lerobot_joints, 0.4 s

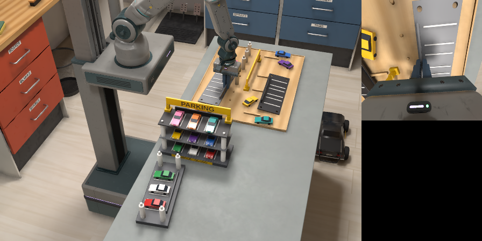R joints 0 42 14 124 -34 17 -42, 457 85 850, 1 0 -100, -100 8 -1, 4. Torso joints 589. Base. Camera 801 -1412 2041, -26 69 -67, 95 32 -4
{"j1.pos": 0.2, "j2.pos": 42.0, "j3.pos": 14.3, "j4.pos": 124.1, "j5.pos": -34.4, "j6.pos": 17.4, "j7.pos": -41.6, "grip.pos": 4, "t1.pos": 588.9, "forward.pos": 0.0, "left.pos": 0.0, "turn_left.pos": 0.0}

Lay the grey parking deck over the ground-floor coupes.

{"j1.pos": 2.7, "j2.pos": 39.0, "j3.pos": 16.9, "j4.pos": 125.0, "j5.pos": -33.2, "j6.pos": 19.8, "j7.pos": -43.2, "grip.pos": 0, "t1.pos": 588.9, "forward.pos": 0.0, "left.pos": -0.1, "turn_left.pos": 0.0}
